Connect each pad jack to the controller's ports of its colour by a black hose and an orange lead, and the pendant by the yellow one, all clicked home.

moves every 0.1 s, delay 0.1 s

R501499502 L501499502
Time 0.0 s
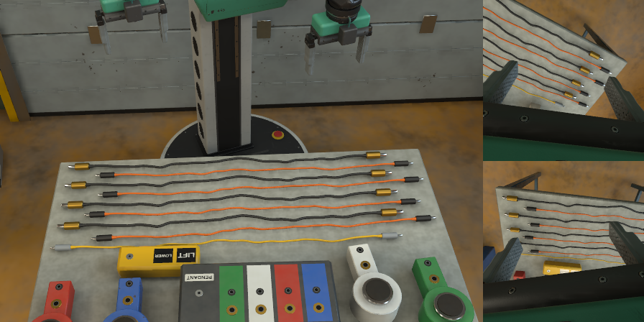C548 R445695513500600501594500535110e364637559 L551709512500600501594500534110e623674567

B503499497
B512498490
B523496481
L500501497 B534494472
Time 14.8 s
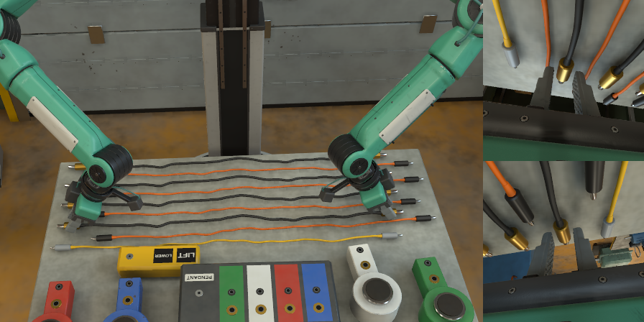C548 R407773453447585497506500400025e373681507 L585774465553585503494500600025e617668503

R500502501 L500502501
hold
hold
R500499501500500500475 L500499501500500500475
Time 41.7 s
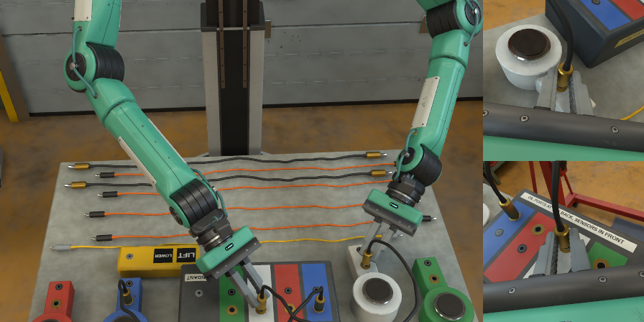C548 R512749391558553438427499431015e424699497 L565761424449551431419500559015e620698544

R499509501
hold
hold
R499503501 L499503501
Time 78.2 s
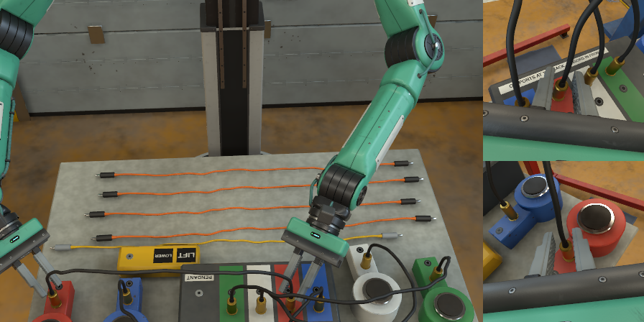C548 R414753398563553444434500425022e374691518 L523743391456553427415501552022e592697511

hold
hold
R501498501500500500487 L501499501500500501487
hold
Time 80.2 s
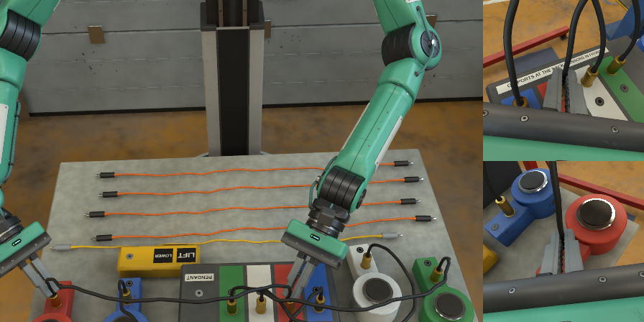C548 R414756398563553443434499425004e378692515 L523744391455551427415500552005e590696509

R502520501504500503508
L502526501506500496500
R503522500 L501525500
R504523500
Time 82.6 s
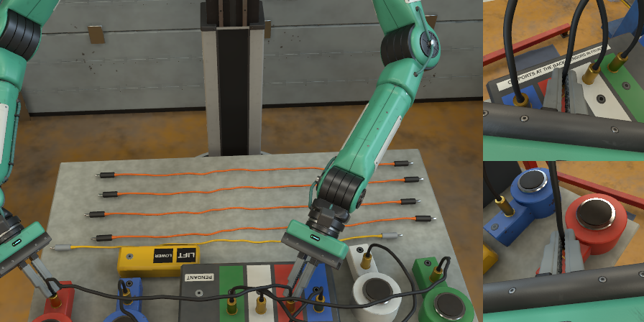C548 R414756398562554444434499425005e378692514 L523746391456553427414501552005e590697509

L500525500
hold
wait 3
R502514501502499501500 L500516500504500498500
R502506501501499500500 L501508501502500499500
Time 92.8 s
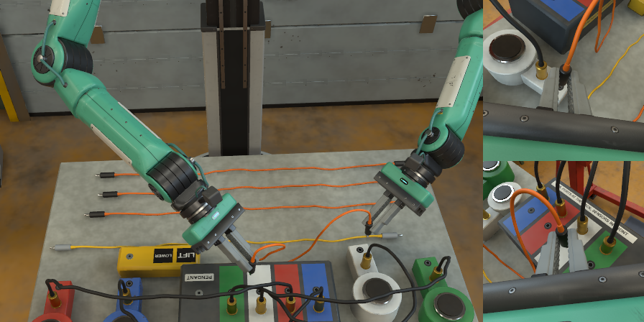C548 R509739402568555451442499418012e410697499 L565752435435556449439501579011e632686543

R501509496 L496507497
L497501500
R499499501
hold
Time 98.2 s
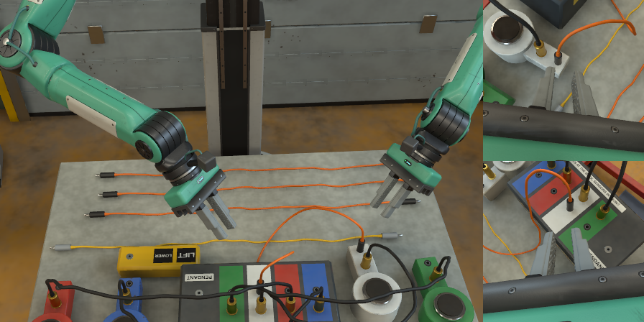C548 R495728418552576462451490413021e393687496 L571745443449577461447508584022e642670540

R464493533506493517500 L509480518506505483500
R463499531506493517500 L510484520506505484500
R462505530506493517500 L512489521506505484500
R461509529506494517500 L513496522506506484500
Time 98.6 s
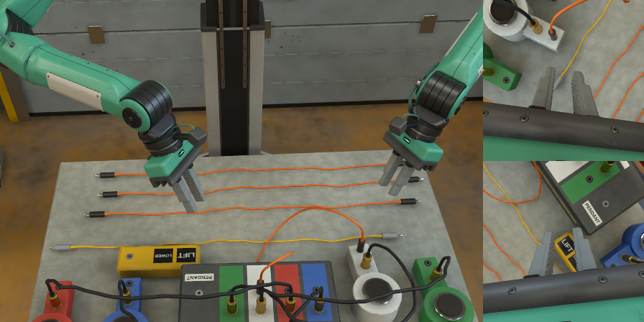C548 R479726431535590472462486408024e382678497 L576737451468590472456512589022e645662540

R461512528506494517500 L514502523506506484500
R461515527506494517500 L515508521506505484500
R462516526506494517500 L514512520507505484500
R462518524506494517500 L514515517507505483500
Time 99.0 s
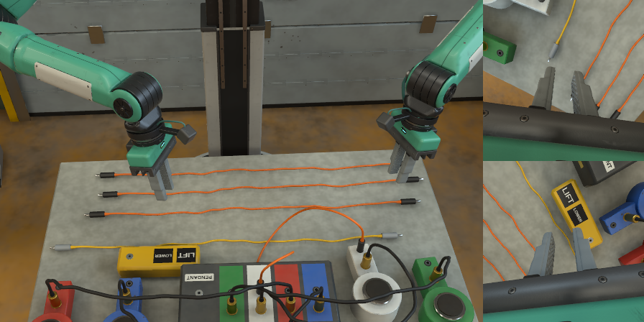C548 R462731442513597481474485405024e375673499 L582739460488598482466513593022e646659539

R462519523506494517500 L514516515506505483500
R462521521506494517500 L513517514506505484500
R463522520506494517500 L513518514506505484500
R463523520505494517500 L513519513506505484500
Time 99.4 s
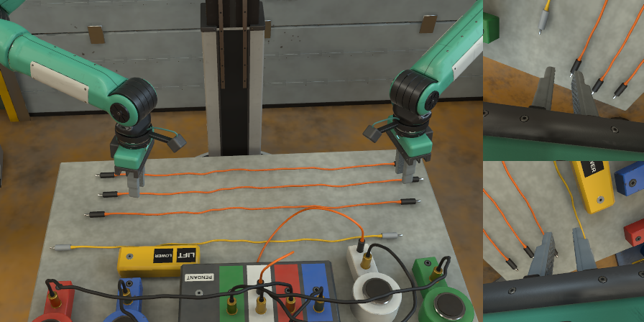C548 R446740450490599489487488402024e371671501 L588746467511599492477510597022e644661535

R463524519505494517500 L513519512506505483500e488509484
R464526517505494516500 L512520511506505483500
R465527516506494516500 L512520509506505484500
R467529515506494517500 L511521508506505484500
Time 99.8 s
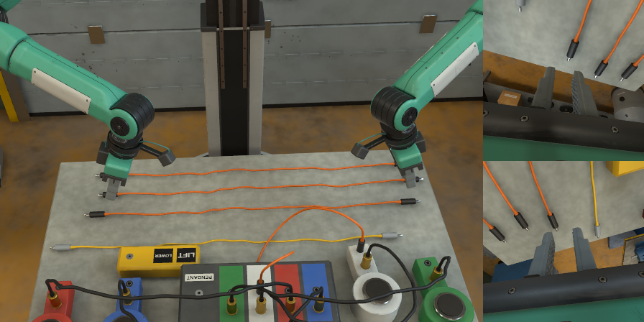C548 R430751457467594494498493400024e370672503 L594755471534594499486506599022e639665529

R470529513505494516500 L510521507505505484500
R478525509503496512500 L506519505504504488500
R488518505502498507500 L503514504502502493500
R496509502 L501507503
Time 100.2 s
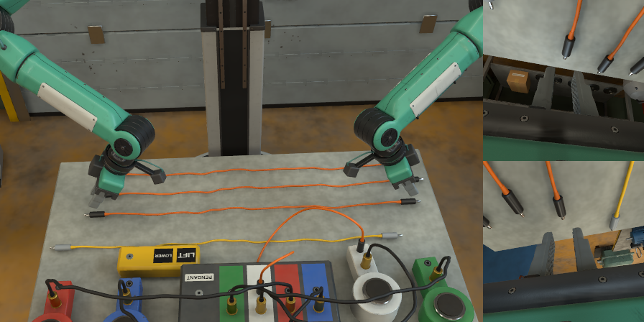C548 R419763461448586497506499400024e372675503 L597764473552586503493500600022e633671524

hold
hold
L500499501
hold
hold
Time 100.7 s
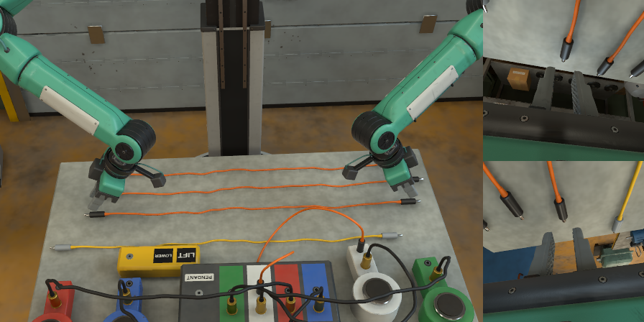C548 R419764461447585497506500400024e373676503 L597765474553585503493500600022e631673523

hold
R501499501
hold
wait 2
R500509500 L500509501
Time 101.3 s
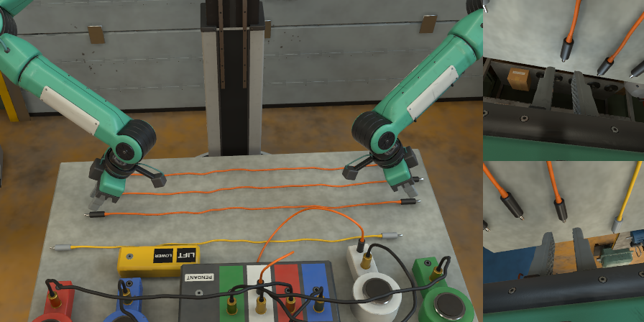C548 R419764461447585497506500400024e373676503 L597765474553585503493500600022e631673523

R500518500500499501500 L500518501
R500521501 L500521501
R500519501 L500518500
R499514501 L500513501
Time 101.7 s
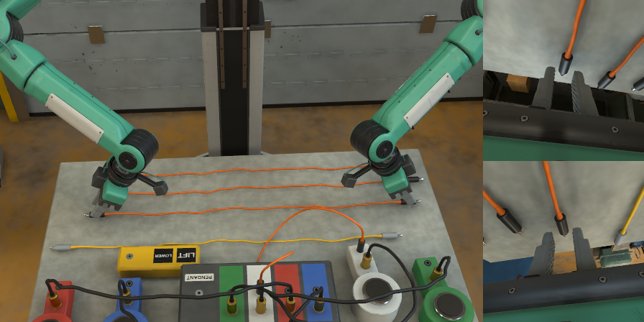C548 R419772461447585497507500400024e376679502 L598772474553585503493500600022e629676523

R500508501 L499508501
R500504501 L499504501
hold
hold
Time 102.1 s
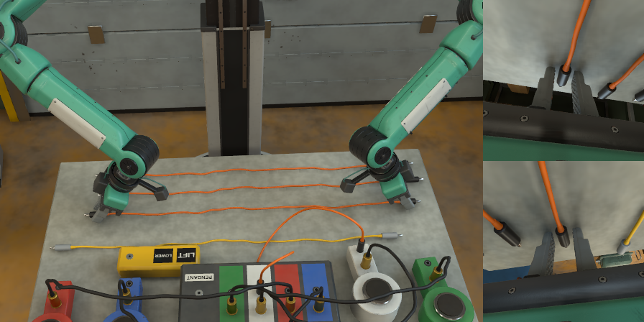C548 R419775461447585496507500400024e378681503 L597776474553585503493500600022e627678523

R500501501500500500476 L500500501500500500478
hold
hold
L501500499
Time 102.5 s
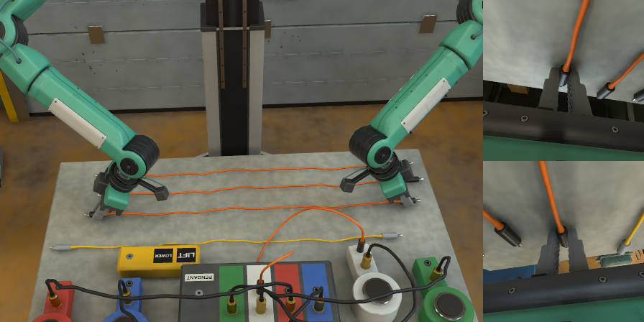C548 R419775461447584496507500400012e378681502 L597776474553585503493500600011e627678522

hold
hold
hold
R500486500499501497500 L499485499499500502500
R500472499498502494500 L497469498499499505500
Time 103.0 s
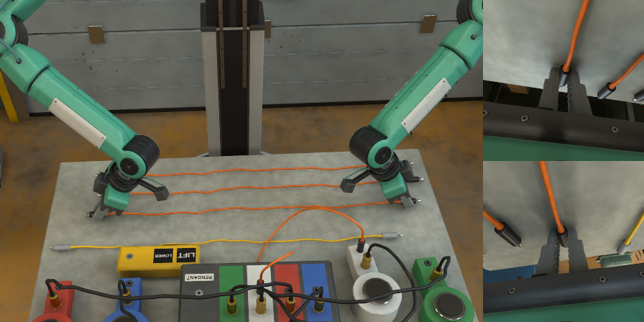C548 R419775461447584496507500400012e378681502 L597776474553585504493500600011e627678522

R501463497497503489500 L492458495497498510500
R503463497496505485500 L487456493496497515500
R505463495495506482500 L483455488495496518500
R506464492495506482500 L479458484495496518500
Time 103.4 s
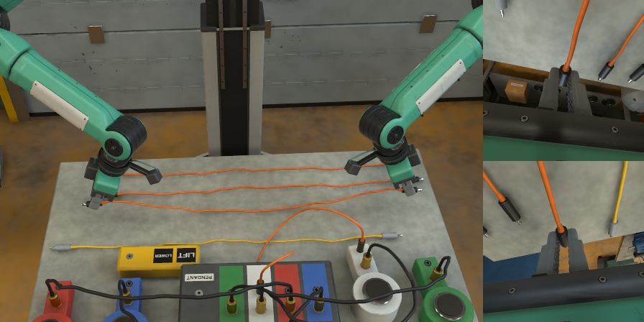C548 R420762460460591495502496400012e368673506 L594760471540592501491503600011e635669526

R507465488495506482500 L476462480495496518500
R509466486495506482500 L474466478496496518500
R510468484495505481500 L473468475495496519500
R511469482495505481500 L471469474495496519500
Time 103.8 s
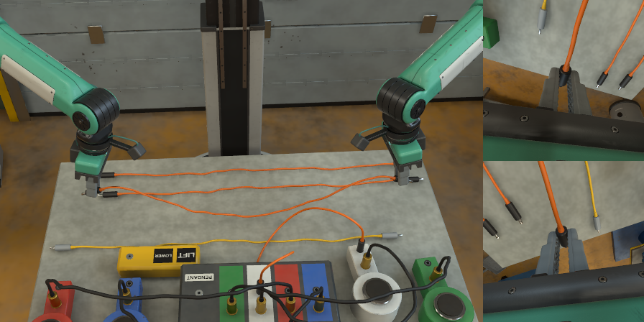C548 R423747455485598491491490401012e358665512 L585744463515599496483507598011e640663528

R512472480495506482500 L470472473495496518500
R513474477495506482500 L469475471495496518500
R514478473495505482500 L469479468495496519500
R515482471495505482500 L468481466494496519500
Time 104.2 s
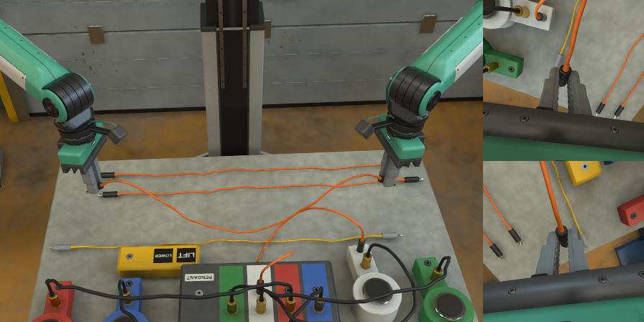C548 R429735446511598485480487403012e354661515 L572732450488599488475509596011e639662526

R515489469495506482500 L469484466494496518500
R515494467494506481500e506507496 L469487465495496518500
R514502467494506481500 L469492464495496518500
R513509468494506482500 L469496462494496518500
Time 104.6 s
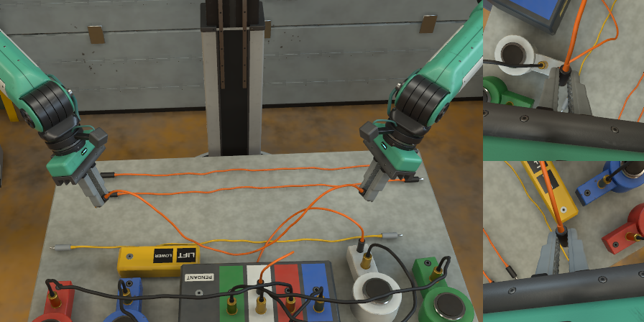C548 R436730433536590477468488406012e355663515 L559726435463591479467508594011e634666521

R513517471495505482500 L471502462494496518500
R512522474495505482500 L473508462494496518500
R510527477494506482500 L475517463495496518500
R509530480494506482500 L477524465495496518500
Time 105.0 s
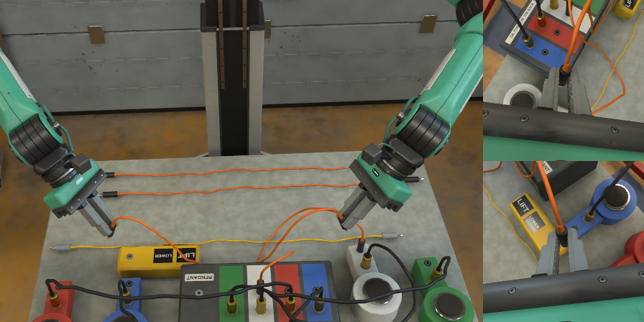C548 R441736419557576468458493409012e360671514 L547726417442576470460505591011e624675515

R508533484495506482500 L480533471494496518500
R507534487495506484500 L485537477494496517500
R506529492497504490500 L491533486497497511500
R505521496499502496500 L495523494499498504500
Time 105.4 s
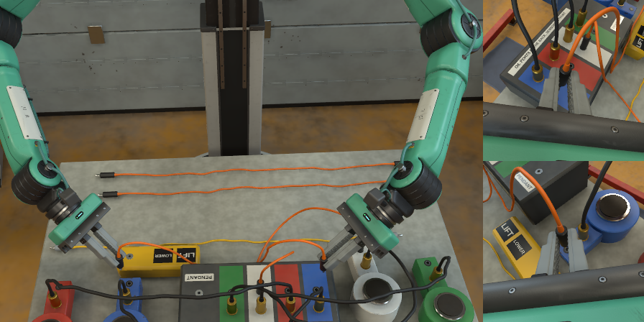C548 R445750411571556457449499414012e371688517 L538739404427556461454501589011e607689512

R504510499 L498510499
L500503502
hold
R500498501
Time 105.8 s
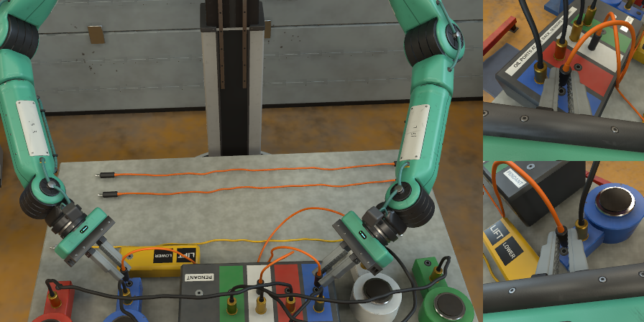C548 R446756410572553456448500415012e376693517 L537745401425553459452500588011e601692511

hold
hold
R501503503 L501503503
R501507506 L501507504
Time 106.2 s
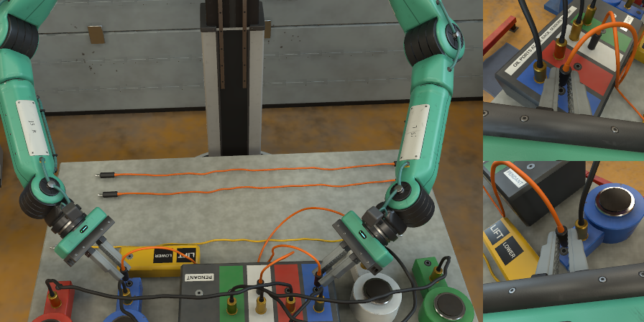C548 R446755410572553456448500415012e376693517 L537745402425553459452500588011e601692511

R502507505 L500508504
R502506502 L499505502
R502505500 L498504500
R502505500 L498504500
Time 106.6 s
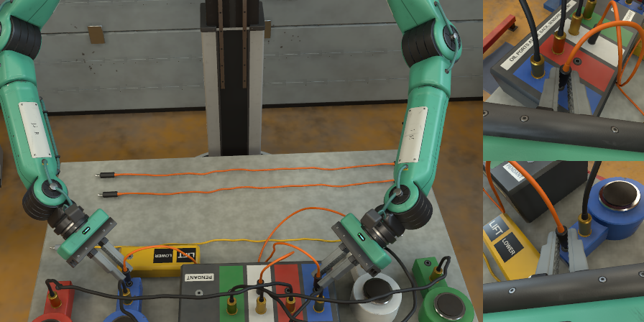C548 R447759411572553456448500415012e378694517 L537749403425553459452500588011e600693512

R502505501 L499506501
R501508501 L499508501
R501511500500504501500 L499511501501497499500
R500510500501507501500 L499511501501493498500
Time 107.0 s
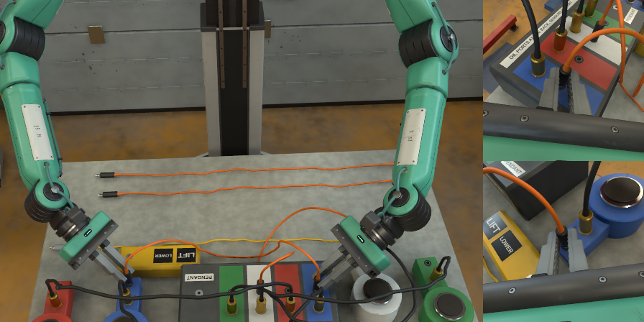C548 R447761411572553455448500415012e380695517 L537751402426553459452500588011e598694511

R500510500501509501500 L499512501501491498500
R500510500501508502500 L499513501502492498500
R500511500502498502500 L500512501502502498500
R500512500503489502500 L499513501502512498500
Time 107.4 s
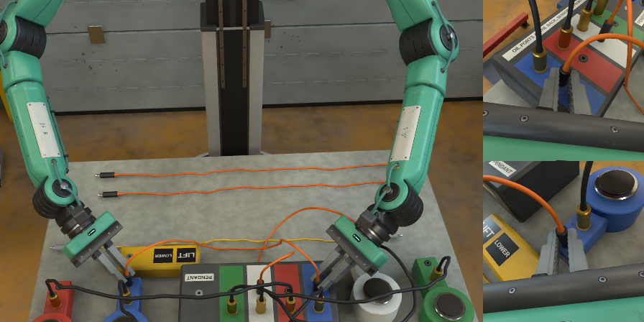C548 R447762411567553448439499421012e379696519 L537752402431553451442501582011e600695513

R500512501502490502500 L499513501502511498500
hold
hold
hold
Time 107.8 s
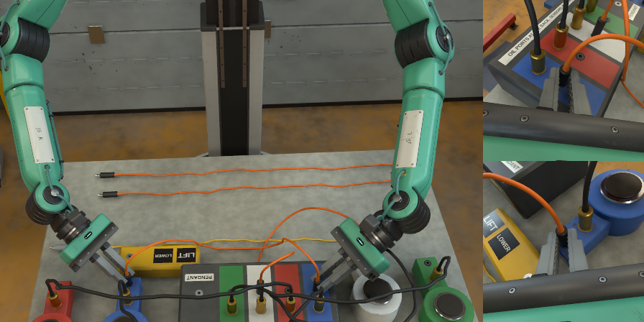C548 R447762411572553455448500415012e382696517 L537752402426553459452500588011e596694510

R500512500502507503500 L500513501502492497500
R500512500502513503500 L501512500502487497500
R500512501502504503500 L501512501502497497500
R500511501502491502500 L500511501502509498500
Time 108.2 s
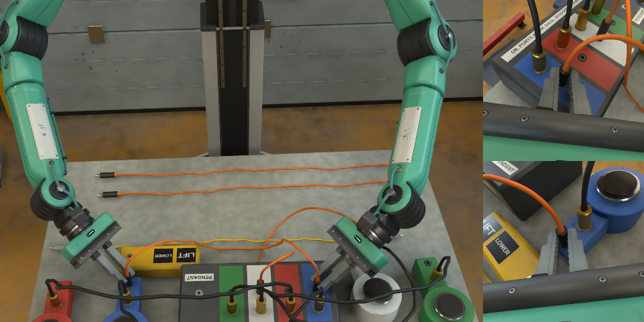C548 R447762411567553449440499420012e380696518 L537752402430553452444501583011e599695512

R500505501501490501500 L500505501501510499500
R500499500500495500500 L500499501500504500500
R500498500 L500498501
hold
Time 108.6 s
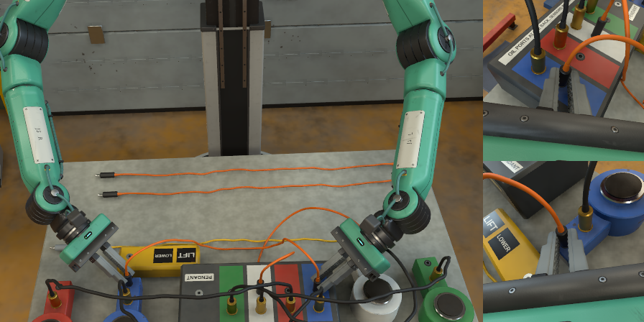C548 R447762411573553456448500415012e381696517 L537752402425553459452500588011e598694511

L500498501499500500500
hold
hold
hold
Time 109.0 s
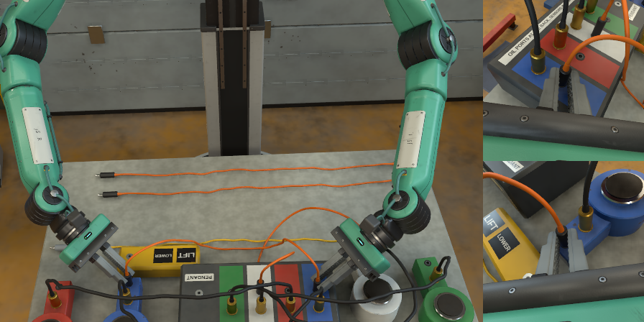C548 R447762411573553456448500414012e380696517 L537752402426553459452500588011e598694511

hold
R500498500499501500510 L500498501500500500510
R500498500499501500506 L500498501500500500506
hold
R500499501500500500500
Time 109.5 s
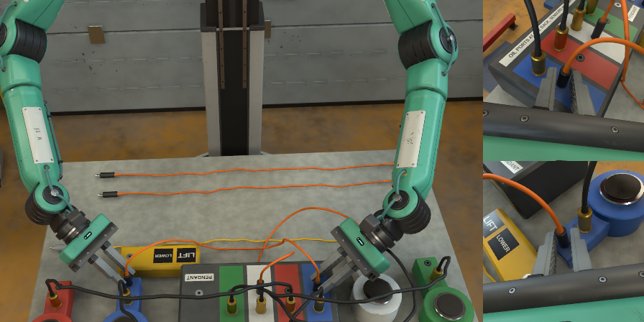C548 R447762411572553455448500415018e380696518 L537751402426553459452500588017e598693511

R499497503 L502498502
R493487508 L508489507
R486477513500499502503 L516478513500500499503
R485471516502497508500 L521468519501502493500
R489471517504495513500 L520463524503503487503
